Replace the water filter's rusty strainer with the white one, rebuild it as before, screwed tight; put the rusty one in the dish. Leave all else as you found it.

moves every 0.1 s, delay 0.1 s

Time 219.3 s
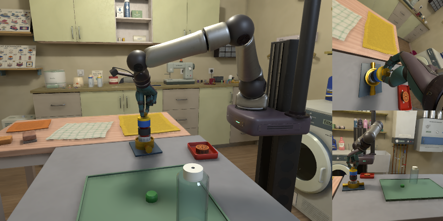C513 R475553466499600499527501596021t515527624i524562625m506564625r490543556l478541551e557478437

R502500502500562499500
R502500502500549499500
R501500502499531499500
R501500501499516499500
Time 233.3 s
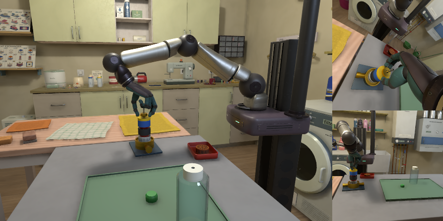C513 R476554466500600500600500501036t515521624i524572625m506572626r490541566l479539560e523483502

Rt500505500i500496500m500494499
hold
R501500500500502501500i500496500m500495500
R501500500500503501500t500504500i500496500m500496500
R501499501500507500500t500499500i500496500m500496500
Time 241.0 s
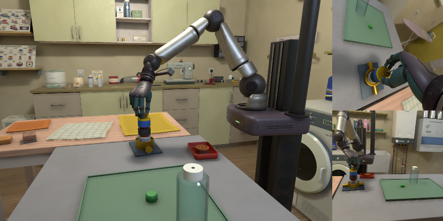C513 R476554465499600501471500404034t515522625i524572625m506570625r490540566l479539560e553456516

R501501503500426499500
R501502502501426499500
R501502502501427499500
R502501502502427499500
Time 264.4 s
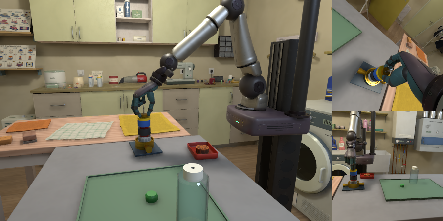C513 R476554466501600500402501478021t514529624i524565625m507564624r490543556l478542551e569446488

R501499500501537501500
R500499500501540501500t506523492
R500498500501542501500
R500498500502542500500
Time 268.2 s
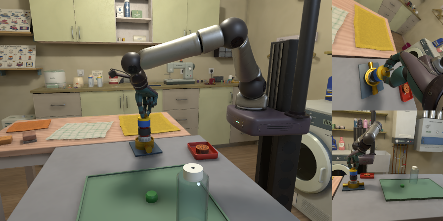C513 R476554466499600500534500594027t511526624i524568625m506568625r490543556l478542551e555478438

Rt504495500i500503500m500503500r500498506l501498505
Rt503498500r500498504
Rr500498507
Rt500501500l500500505
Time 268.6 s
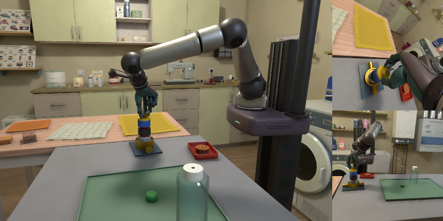C513 R476554466499600500535500594036t515521624i524572625m506572625r490541561l479539555e555478438

Rr500499505
Rr500500502l501499502
Rr500500501l501500501
hold
Rt500498500i500502500m500502500
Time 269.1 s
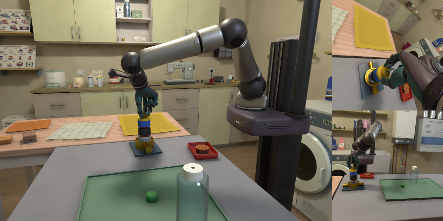C513 R476554466499600500535500594035t515522624i524572625m506572625r490540566l479539559e555478438

R501496501t500489500i500511500m500511500
R501490501
R501481501
R501471501
R501464501
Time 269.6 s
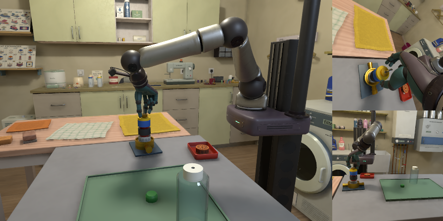C513 R476552466499600500535500594055t515512624i524582625m506582625r490540566l479539559e555477438

R501459501
R502459495500492500500
R505460486500481500500
R510466473500469500500
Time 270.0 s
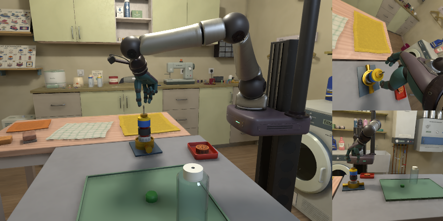C513 R476539465499600500533500594057t515511624i524583625m506583625r490540566l479539559e557473441

R514472461500463500500
R517481453500460500500
R517488449500459500500
R518494448500459500500
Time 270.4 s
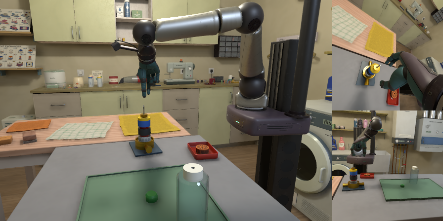C513 R479530454499600500496500600057t515511624i524583625m506583625r490540566l479539559e570464442

R518497448500459500500
R518500448500459500500
R518502448500459500500
R518503447500459500500
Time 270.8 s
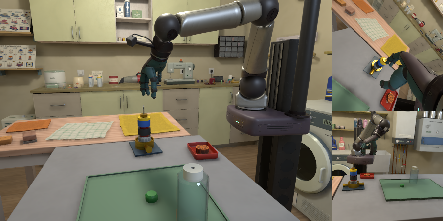C513 R485528437500600500452500588057t515511624i524583625m506583625r490540566l479539559e582458445

R518504447499459500500
R518506447499459500500
R518507448499459500500
R518507448500459501500
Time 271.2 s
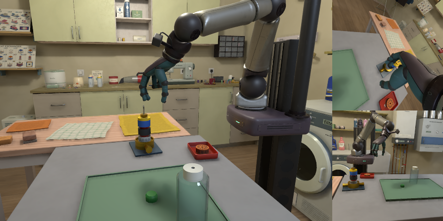C513 R490530419500600500417500556057t515511624i524583625m506583625r490540566l479539559e589454449

R518508448500459501500
R518508448499459501500
R518509449499459500500
R518510449499459500500
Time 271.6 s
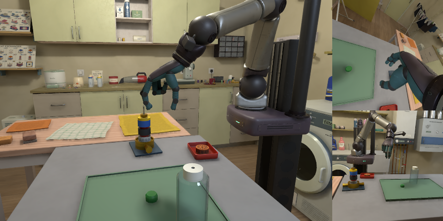C513 R496533402500600500401500513057t515511624i524583625m506583625r490540566l479539559e590452453

R517510449499459500500
R517510449499459500500
R517511449499459500500
R517511450499459500500
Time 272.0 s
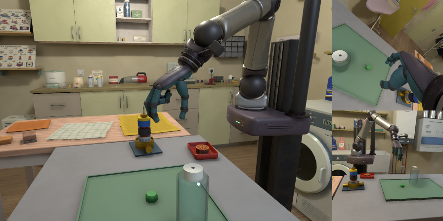C513 R502537385500600500406500467057t515511624i524583625m506583625r490540566l479539559e585452455

R517512450499459500500
R516513450499459500500
R516514450499460500500
R514514454499463500500
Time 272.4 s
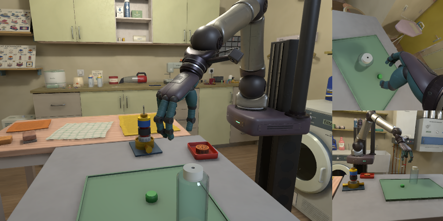C513 R507541368500600501431500428057t515511624i524583625m506583625r490540566l479539559e574454455

R513513459499467500500
R510511468499474499500
R508509478499481499500
R505506487499488499500
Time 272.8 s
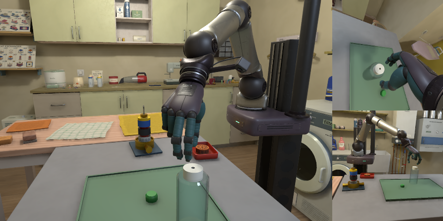C513 R512546353499600501464500407057t515511624i524583625m506583625r490540566l479539559e560462452

hold
hold
hold
hold
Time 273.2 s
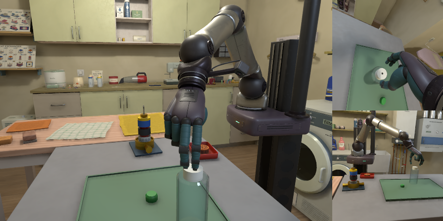C513 R513547350500600500473500404057t515511624i524583625m506583625r490540566l479539559e556465451

R501505501
R501510501
R501515501
R501516501
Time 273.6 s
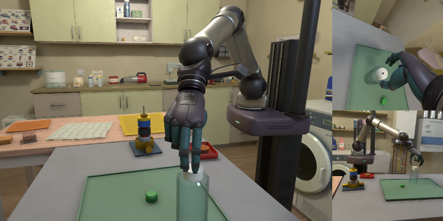C513 R513549350500600500474500404057t515511624i524583625m506583625r490540566l479539559e555466451

R501514501
R501511501
R501507501
hold
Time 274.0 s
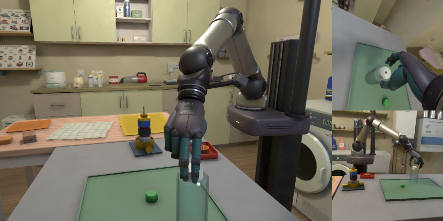C513 R513554349500600500473500404057t515511624i524583625m506583625r490540566l479539559e554467450

hold
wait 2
Rt500506500i500495500m500496500
hold
Rt500506500i500495500m500496500
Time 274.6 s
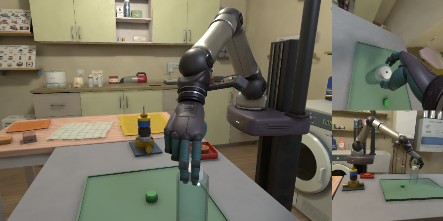C513 R513555349500600500473500404056t515511624i524582625m506582625r490540566l479539559e554468450

Rt500504500i500495500m500496500
Rt500504500i500495500m500496500
Ri500495500m500496500
Rt500503500i500495500m500496500
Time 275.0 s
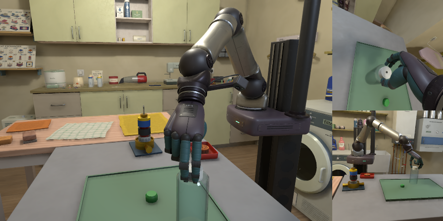C513 R513555349500600500473500404043t515518624i524575625m506577625r490540566l479539559e554468450

Rt500504500i500496500m500496500
Ri500496500m500496500
Rt500499500i500495500m500496501
Ri499500500m500496501
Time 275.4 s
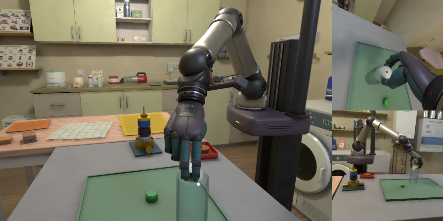C513 R513555349500600500473500404036t515520624i524571625m506572625r490540566l479539559e554468450

Rm500496500
Rm500495500
Rt501504500i500498500m500498500
Rt501511498i500494499m500496498r500500498l500500499
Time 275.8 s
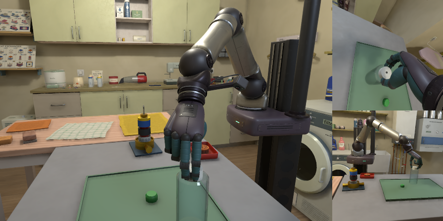C513 R513555349500600500473500404036t515518624i523570625m506568626r490540566l479539559e554468450

Rt501518497i500491498m500494497r500500497l500500497
R501497501t501519496i499492498m500492497
R501492501t501515497r500500497l501500497
R501486501t500512498i499494499m500493498r500500497l501501498
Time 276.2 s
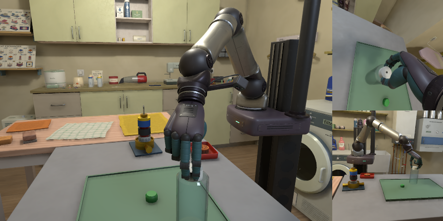C513 R513555349500600500473500404032t515521624i524568625m506568625r490540563l479539557e554468450

R501481501l501501498
R501481502r500500497l500500498
R501483502t501513498l500500498
R501487501t501515497i499493498m500492497r500501497l500500498
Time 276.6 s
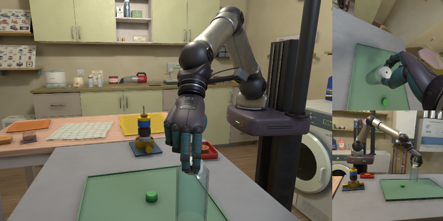C513 R513550349500600500473500404033t515520624i524568625m506568625r490540560l479540555e555466451

Rt501517496i499492498l500501498
R501496501t501518496m499491497
Rr500501499l500501499
Rl500501499
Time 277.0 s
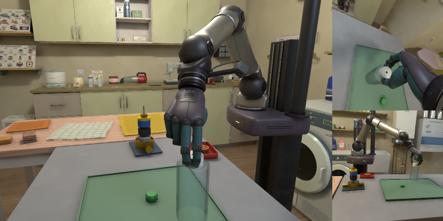C513 R513547349500600500473500404032t515521624i524568625m506568625r490541558l479541552e556465451

hold
R500498502r499501499
R498495508500501500500
R496490517500503500500
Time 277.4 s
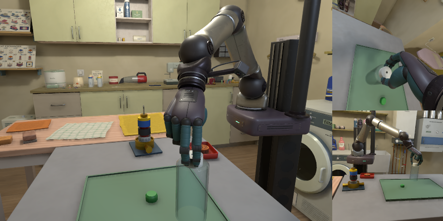C513 R513547350500600500473500404032t515521624i524568625m506568625r490542557l478542551e556465451

R492483532500506500500
R488476545500509500500
R484471555500511500500
R483469560500512500500
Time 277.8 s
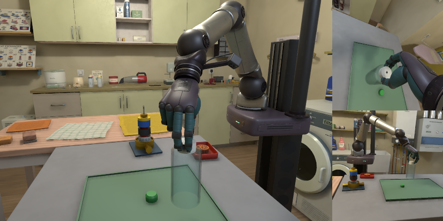C513 R509542360500600500467500406032t515521624i524568625m506568625r490542556l478542551e557461457

R482469562500513500500
R481469563500513500500
R481469564500513500500
R481469564501513500500
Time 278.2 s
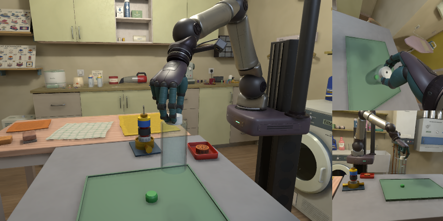C513 R503532380500600499453499411032t515521624i524568625m506568625r490542556l478542551e564452470

R482470564501513500500
R482470564501512500500
R481471565500512500500
R481471565500513500500
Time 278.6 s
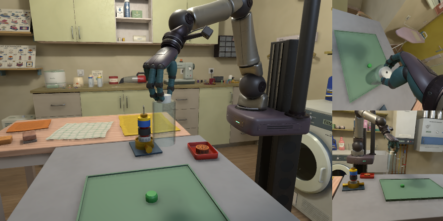C513 R497523400500600500441500419032t515521624i524568625m506568625r490542556l478542551e572446481

R481472565500513500500
R481472565500513500500
R481473566500513500500
R481474566500513500500
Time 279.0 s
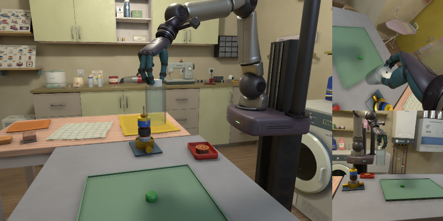C513 R490514421500600499430499429032t515521624i524568625m506568625r490542556l478542551e580443488

R481475566500513500500
R481477567500512500500
R481480567501512500500
R481484566501512500500
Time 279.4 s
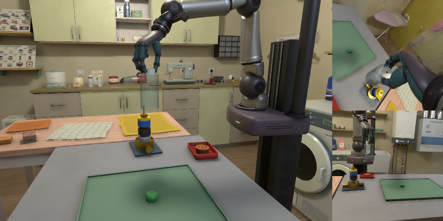C513 R483506442500600499420499439032t515521624i524568625m506568625r490542556l478542551e585442492

R483492559500511500500
R486500551500510500500
R490506537500508500500
R494509525500506500500
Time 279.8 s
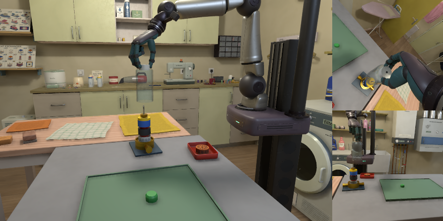C513 R477504461500600499414500450032t515521624i524568625m506568625r490542556l478542551e586442493

R497507514
hold
Rt500517496i498492498m501491497r500501499
hold
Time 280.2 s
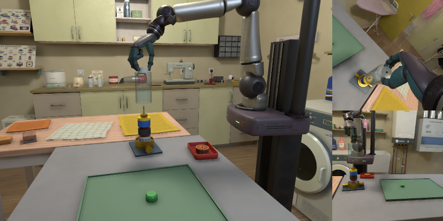C513 R476507465500600499412500453032t515521624i524568625m506568625r490542556l478542551e585442494

hold
R501506501
R501515501
R500525501
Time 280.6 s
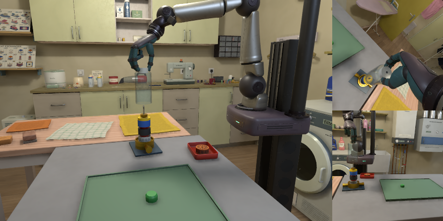C513 R476508466500600499412500453032t514521624i523568625m507568625r490543556l478542551e585442494

R500531501
R501532501
R501529501
R501525501
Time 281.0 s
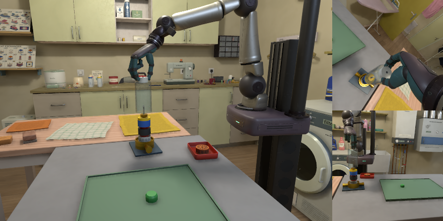C513 R475518466500600499412500453032t514521624i523568625m507568625r490543556l478542551e583442494

R501522501
R501523501
R502526501
R501530501e489503496
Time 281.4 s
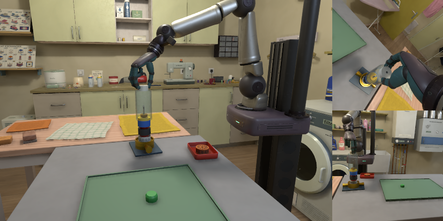C513 R475526466500600499412500453032t514521624i523568625m507568625r490543556l478542551e580443493

R501532501
R501528501
R502521501
R501512502
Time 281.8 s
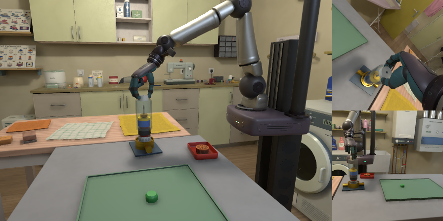C513 R475536466500600499412500453032t514521624i523568625m507568625r490543556l478542551e576444493

hold
hold
hold
hold
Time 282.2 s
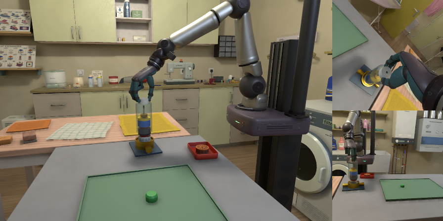C513 R475538466500600499412500453032t514521624i523568625m507568625r490543556l478542551e575444493

R501499500
R501500500
R501501499
R501503500
R501505500
R501506501t502517496
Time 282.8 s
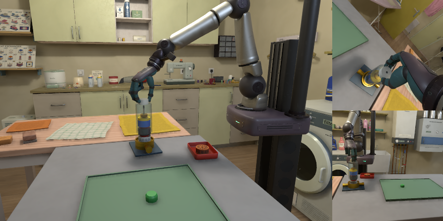C513 R475539465500600499412500453032t514521624i523568625m507568625r490543556l478542551e575444493

R501506501
R501505501
R501505500
R501506500
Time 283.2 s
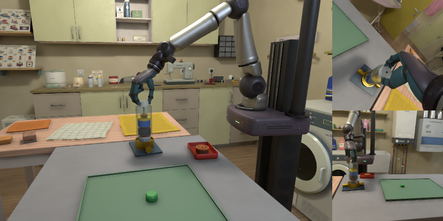C513 R475541465500600499412500453032t515521624i523568625m507568625r490543556l478542551e574444493

R501506501
R501506501
R501506501
R501506501
